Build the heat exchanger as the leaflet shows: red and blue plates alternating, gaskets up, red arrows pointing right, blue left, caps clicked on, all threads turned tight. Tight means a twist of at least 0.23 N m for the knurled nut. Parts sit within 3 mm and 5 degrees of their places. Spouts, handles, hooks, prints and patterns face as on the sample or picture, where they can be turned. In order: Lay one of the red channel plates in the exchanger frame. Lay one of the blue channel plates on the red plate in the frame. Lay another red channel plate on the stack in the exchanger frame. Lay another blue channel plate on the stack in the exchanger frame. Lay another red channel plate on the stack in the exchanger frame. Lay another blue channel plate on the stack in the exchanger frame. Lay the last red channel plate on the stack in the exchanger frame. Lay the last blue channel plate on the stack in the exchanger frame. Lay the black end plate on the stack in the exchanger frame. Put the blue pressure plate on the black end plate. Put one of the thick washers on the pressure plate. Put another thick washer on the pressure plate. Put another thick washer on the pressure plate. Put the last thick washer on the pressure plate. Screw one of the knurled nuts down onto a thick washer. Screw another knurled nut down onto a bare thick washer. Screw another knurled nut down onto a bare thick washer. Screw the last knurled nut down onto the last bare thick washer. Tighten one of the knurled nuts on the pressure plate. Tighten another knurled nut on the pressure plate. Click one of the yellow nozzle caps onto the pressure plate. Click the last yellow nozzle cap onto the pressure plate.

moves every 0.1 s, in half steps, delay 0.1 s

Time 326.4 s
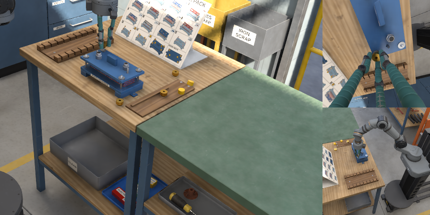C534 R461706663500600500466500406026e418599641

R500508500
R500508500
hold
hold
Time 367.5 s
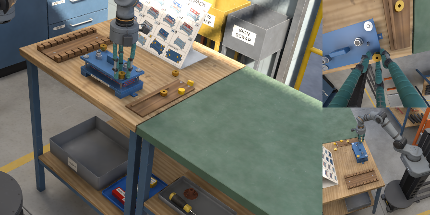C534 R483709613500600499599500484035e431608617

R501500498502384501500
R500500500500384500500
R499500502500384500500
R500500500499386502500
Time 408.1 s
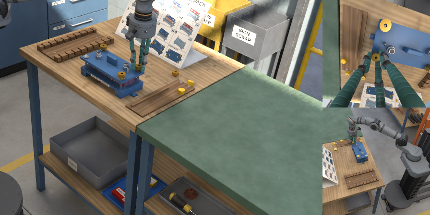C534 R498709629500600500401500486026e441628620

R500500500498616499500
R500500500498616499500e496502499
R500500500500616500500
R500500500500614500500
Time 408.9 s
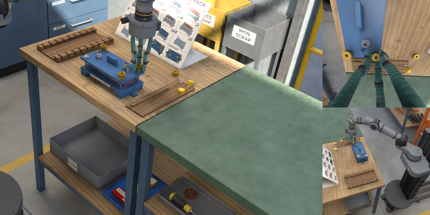C534 R499709629500600500505500600026e441627621

R499500502500616500500e498498501
R499500502500616500500
R499500502498616499500
R499500502498616499500
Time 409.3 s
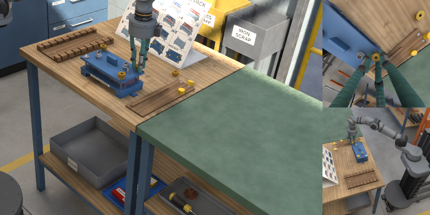C534 R498709629500600500580500560026e441627621

R499500502499614498500e499498498
R499500502498616499500
R499500502498616499500
R501500502498616499500
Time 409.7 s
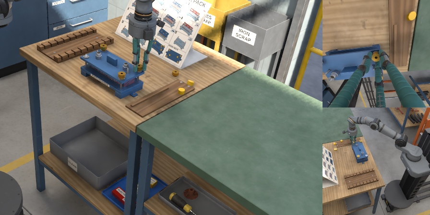C534 R498709629500600500599500487026e441627621

R501500502498616499500
R501500502498614499500
R501500502498610499500
R501500502498592499500
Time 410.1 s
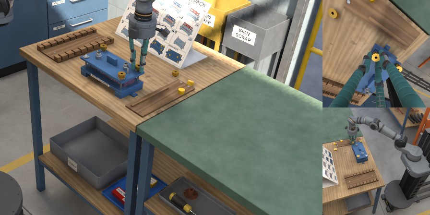C534 R498709629500600500544501410026e441626622

R501500502498566499500
R501500502498534499500
R501500502498512499500
hold
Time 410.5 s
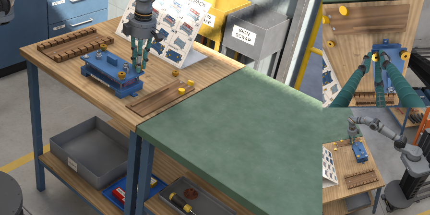C534 R498709629500600500495500400026e441625623

hold
R502498501498474499510
R502500501498446499509
R502500501500416500500
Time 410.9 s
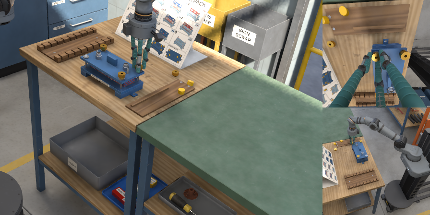C534 R498709629500600500495500400026e441625624

R500500500500394500500
R501500498500386500500
R500500500500384500500
R501500498500384500500
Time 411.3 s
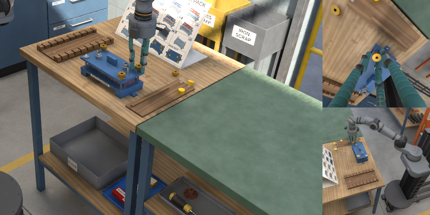C534 R498709629500600500567500426035e441625623

R500500500499384502500e496506493
R500500500499386502500
R500500500502386501500
R500500500502384501500
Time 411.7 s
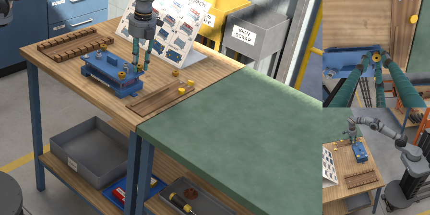C534 R498709629500600499600500504035e441626622

R500500500500382500500
R500500500500384500500
R500500500500384500500
R500500500499384502500
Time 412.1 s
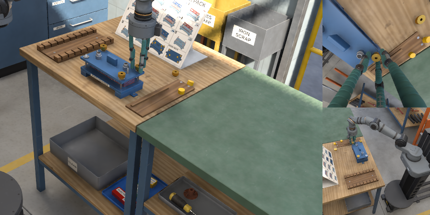C534 R498709629500600500560500580035e441626621

R500500500499384502500e502514494
R500500500500384500500
R499500498502384501500
R498500499501386502500
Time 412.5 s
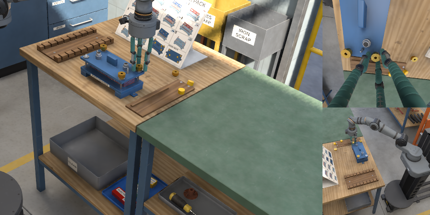C534 R499709629501600500476500597035e441627620

R499500502499384502500
R499502502500384500500
R501500498500384500500
R501500498500384500500
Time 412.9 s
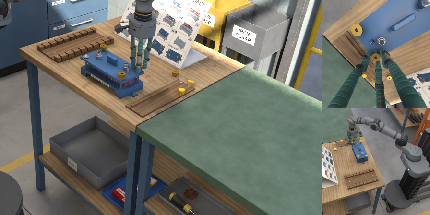C534 R498709629500600500415500553035e441627620

R500500500499384502500
R499500502499384502500
R500500500500388500500e499506496
R500500500500410500500
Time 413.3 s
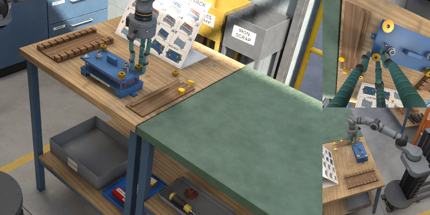C534 R498709629500600500405500468035e441628620

R501500498500438500485
R502500501500488500500
R499500502500538500500
R499500502500580500500
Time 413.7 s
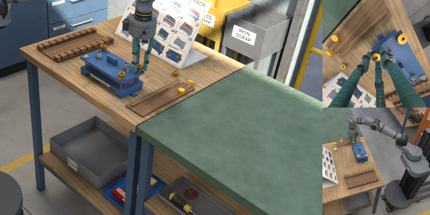C534 R498709629500600500436500423028e441629620

R502500501500606500500
R502500501499614498500
R502500501499616498490e497498497
R500500500500616500500
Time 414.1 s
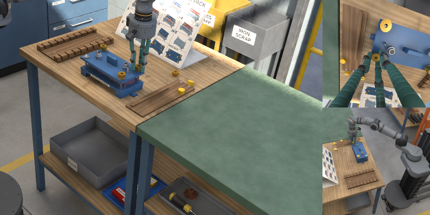C534 R498709629500600500401500484026e441628620

R500500500500616500500
R500500500501616498500
R500500500501616498500
R500500500500618500500
